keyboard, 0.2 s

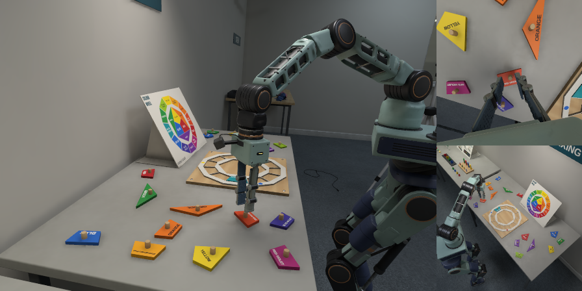R 89 365 687, 0 100 0, -44 0 90, 32. Base. Camera 427, 1 29 96, 100 -4 0

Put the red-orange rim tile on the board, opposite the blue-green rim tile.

> d1 f4 w1
